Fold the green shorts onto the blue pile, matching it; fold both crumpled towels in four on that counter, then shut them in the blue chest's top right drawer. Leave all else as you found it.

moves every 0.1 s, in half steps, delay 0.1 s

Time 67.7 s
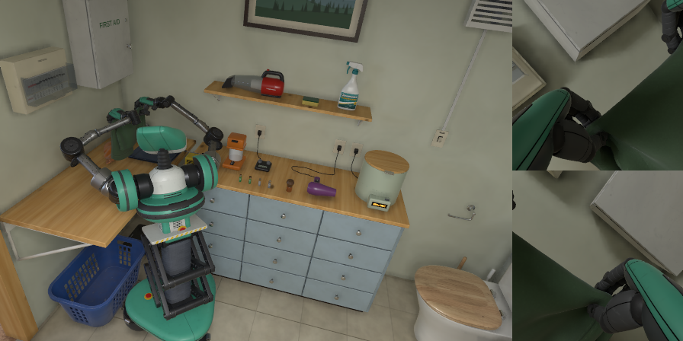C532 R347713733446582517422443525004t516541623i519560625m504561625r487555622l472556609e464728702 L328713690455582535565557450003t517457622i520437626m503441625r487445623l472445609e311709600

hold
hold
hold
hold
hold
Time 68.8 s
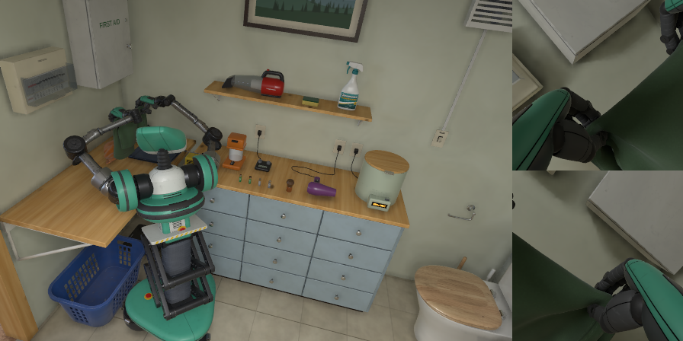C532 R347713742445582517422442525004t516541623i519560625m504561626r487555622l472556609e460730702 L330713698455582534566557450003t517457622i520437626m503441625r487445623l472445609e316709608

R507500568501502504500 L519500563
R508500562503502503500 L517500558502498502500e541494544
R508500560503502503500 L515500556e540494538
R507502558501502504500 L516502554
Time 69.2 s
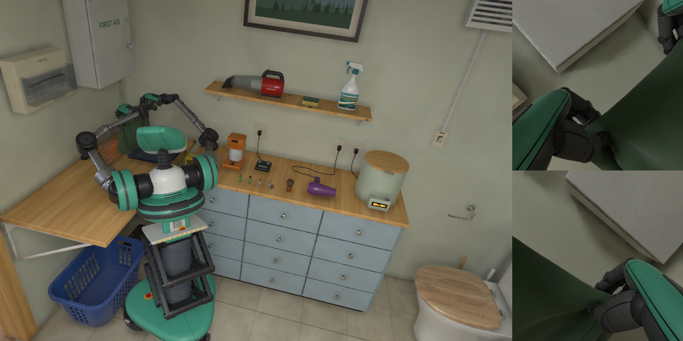C532 R349714757443580518423441525004t516541623i519560625m504561626r487555622l472556609e454730702 L334713712454582534566557451003t517457622i520437626m503441625r487445623l472445609e324708618

R506500554501502504500 L516504550500498500500
R505502548503502503500 L512504544
R505502542503502503500 L511502539502498502500
R506504536503502503500 L510502533502498502500
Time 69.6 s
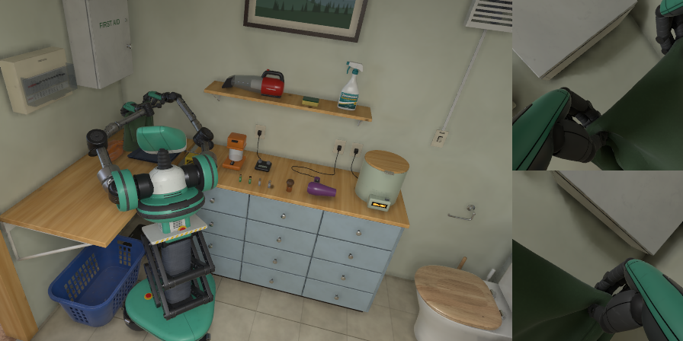C532 R350714768442579519425439525004t516541623i519560625m504561626r487555623l472556609e446729700 L337714723454582533567557452003t517457622i520437626m503441625r487445623l472445609e332709625

R505504530501502504500 L508504527
R503504524501502504500 L507506521500498500500
R502506516 L505506513
R502506510503502503500 L506506509
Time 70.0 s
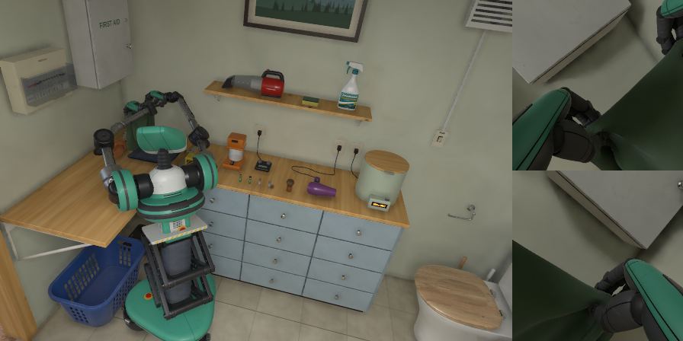C532 R350716775440577520427437525004t516541623i519560625m504561626r487555623l472556609e441727698 L338716729453582532567557453003t517457622i520437626m503441625r487445623l472445609e337711629

R501510504502500502500 L505512503
R502520502500500498500 L502520500
R500530500499500496500 L500530498500498498500
R502538500499498496500 L502538498e492510500
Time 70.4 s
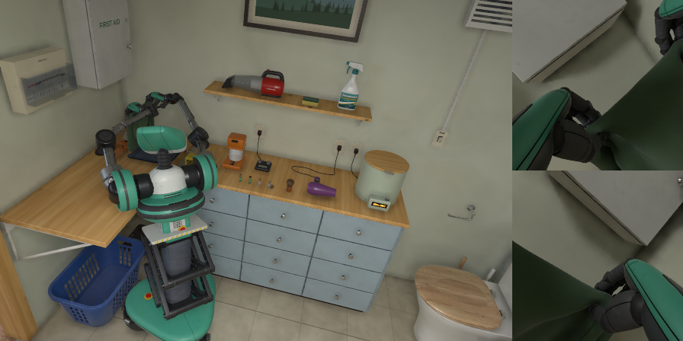C532 R350721775440578520426437524004t516541623i519560625m504561626r487555623l472556609e443730700 L339721730453583532568557453003t517457622i520437626m503441625r487445623l472445609e336713630

R502544502 L502544498500500498500e487512499
R502546500500500498500 L502548498e486518501
R504550499499500496500 L502548498498500498500e491518504
R504548499497498497500 L503546497e493516504
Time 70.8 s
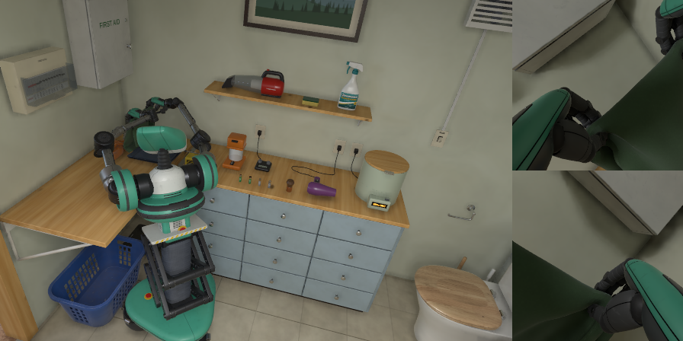C532 R351731775442580519424439524004t516541623i519560625m504561626r487555623l472556609e446737702 L339731730454583532568555453003t517457622i520437626m503441625r487445623l472445609e334716630

R504540499497498497500 L503540497500500498500
R503530497 L503530495500500498500
R502518498 L501516496
R502504500500500500500
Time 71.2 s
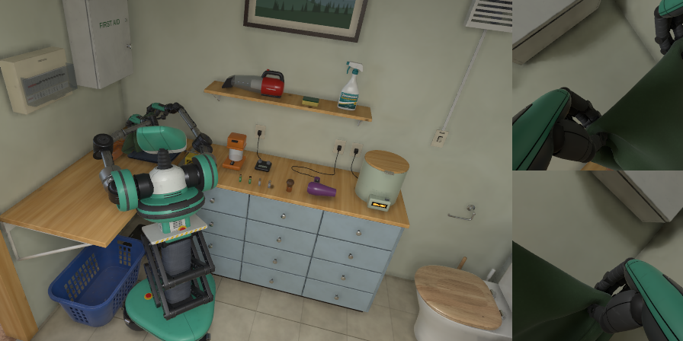C532 R351739775443581517423441524004t516541623i519560625m504561626r487555623l472556609e448740702 L340738730455584531569555452003t517457622i520437626m503441625r487445623l472445609e332719631

hold
hold
hold
hold
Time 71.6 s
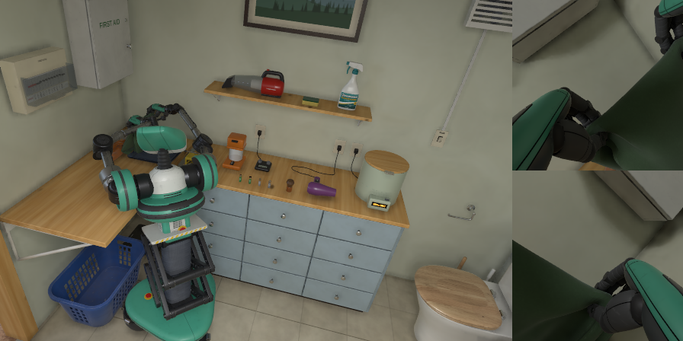C532 R351739775443581517423441524004t516541623i519560625m504561626r487555623l472556609e448740702 L340738730455584531569555452003t517457622i520437626m503441625r487445623l472445609e332719631

hold
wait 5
Re507488503
Re511478504
R502496500e513476501
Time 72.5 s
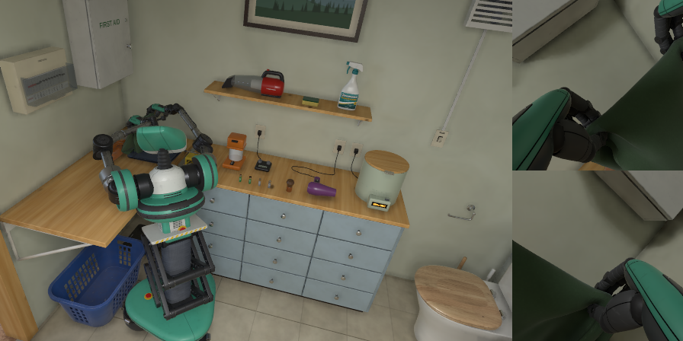C532 R351739775444581517423441524004t516541623i519560625m504561626r487555623l472556609e449738702 L340739730455584531569555452003t517457622i520437626m503441625r487445623l472445609e332719631

Re509478502
Re508478500
R502498500500500500500
Re504480499
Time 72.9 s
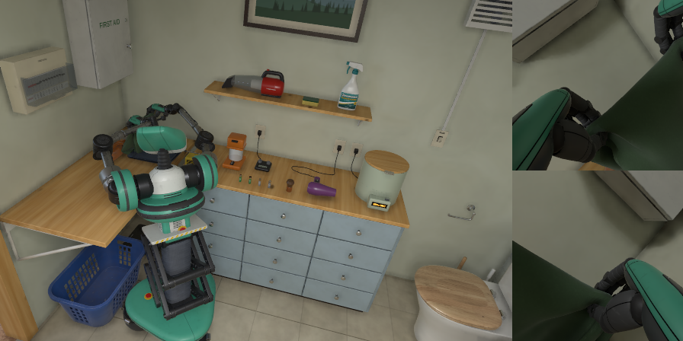C532 R351738775444581517423441523004t516541623i519560625m504561626r487555623l472556609e451734702 L340738730455584531569555452003t517457622i520437626m503441625r487445623l472445609e332719631

hold
hold
R500498500
hold
hold
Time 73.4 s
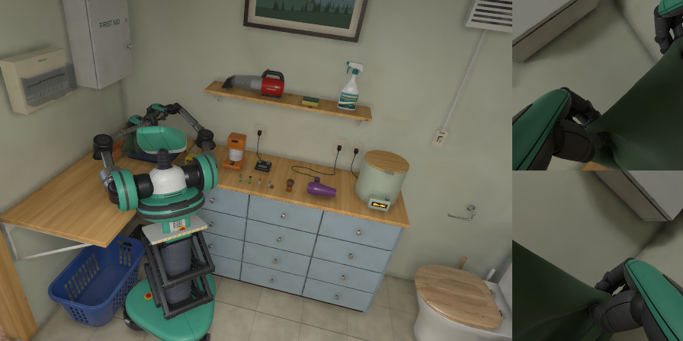C532 R351739775444581516423441523004t516541623i519560625m504561626r487555623l472556609e451732702 L340738730455584531569555452003t517457622i520437626m503441625r487445623l472445609e332719631

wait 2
R506506499500500498500 L505506497500500498500
R514514497499500496500 L513514495
R521514495499500494500 L521514495498500498500
R528512496499500494500 L527512494498500498500
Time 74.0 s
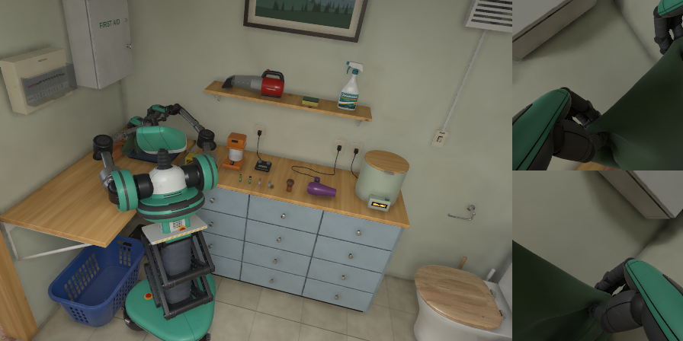C532 R354741774446583516421444523004t516541623i519560625m504561626r487555623l472556609e454733702 L343741729456585530569553452003t517457622i520437626m503441625r487445623l472445609e333720631

R533510492499500494500 L533512490
R537510490499498494500e542496503 L539512489498500498500
R541510491499498494500e545494500 L539510489497498497500
R541512491 L539510489
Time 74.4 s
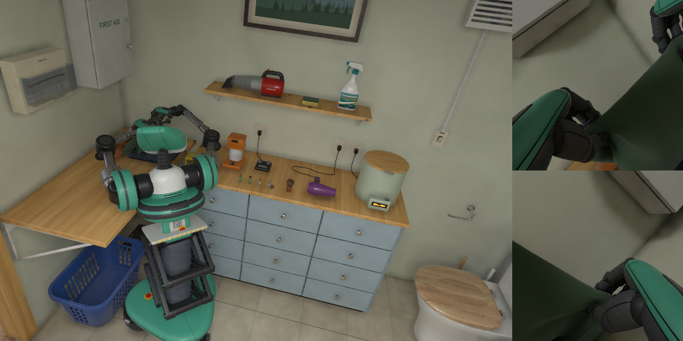C532 R363744772449585515418447523004t516541623i519560625m504561626r487555623l472556609e463732703 L351744727458586529571551451003t517457622i520437626m503441625r487445623l472445609e336721633

R539512491497500495500 L539512489500500498500
R537514492 L537514490497500497500e516496507
R535516492499500494500 L535516490e516498507
R535520492 L533516490497500497500r500502499
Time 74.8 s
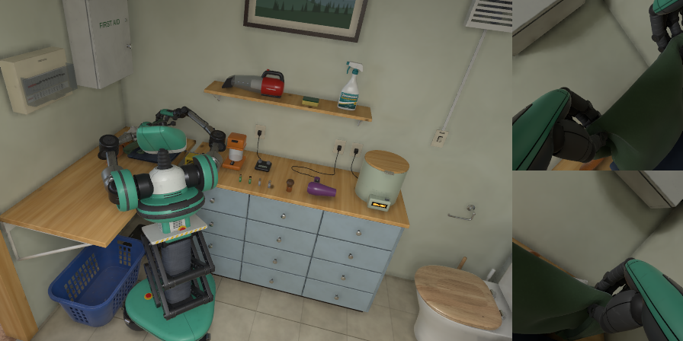C532 R370748771452587514416451524004t516541623i519560625m504561626r487555623l472556609e471733703 L359748725459587528571549450003t517457622i520437626m503441625r487445623l472445609e339721635

R535522492499498496500l500499500 L533520490
R533524492499498496500 L533524492499500496500
R533526492499498496500 L533526492497500497500
R533528492499500496500 L533526490497500497500
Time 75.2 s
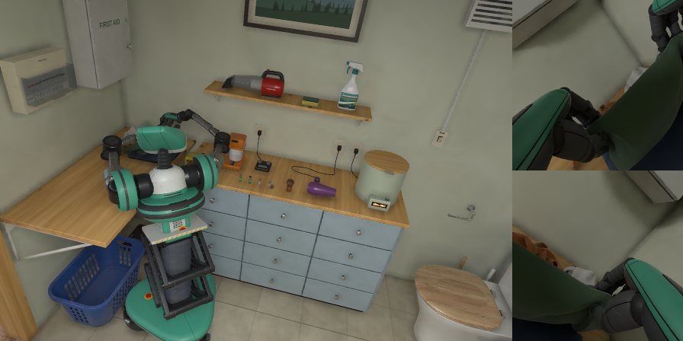C532 R376753769454588513415452523004t516541623i519560625m504561626r487555623l472555609e478735702 L365753724461588527572547449003t517457622i520437626m503441625r487445622l472445609e342723637

R533526492497500497500 L531524491
R533528492497500497500 L531526491497500497500
R531528493499498496500 L529526491
R529526493499498494500 L527524492497500497500
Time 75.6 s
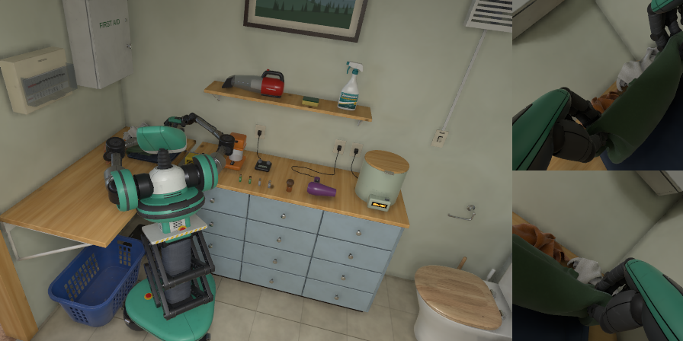C532 R384760768457589511414455523004t516541623i519560625m504561626r487555623l472555609e485738701 L372759722463590525573544449003t517457622i520437626m503441625r487445622l472445609e345726639

R527524494499500494500 L527524492497500497500
R527526494499500494500 L525524492497500497500e514508507
R525526494499500494500 L523524495497500495500e514506507
R525524494499500494500e517498494 L523522495497500495500
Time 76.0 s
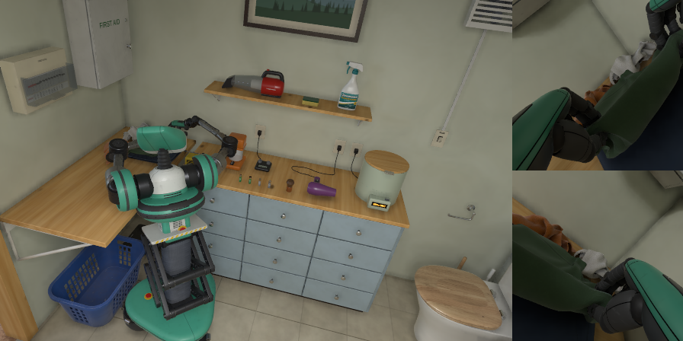C532 R389765767460591511412458523004t516541623i519560625m504561626r487555623l472555609e489739699 L377765721466591524575541448003t517457622i520437626m503441625r487445622l472445609e348729641

R523524495499500494500 L523522493497500495500
R521520493499500494500 L521520493497500497500
R515516494 L513514495
hold
